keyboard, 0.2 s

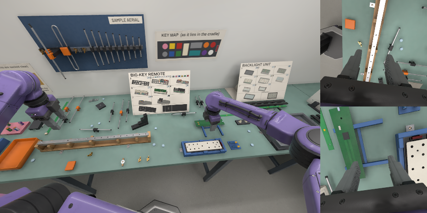R 304 590 423, 19 98 1, 9 -1 -100, 60. L -455 430 323, 0 100 0, -9 0 100, 50. Base. Head 14 46. Camera 1522, 0 72 70, 100 0 0

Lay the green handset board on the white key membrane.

R> d15 f11 w32 l3
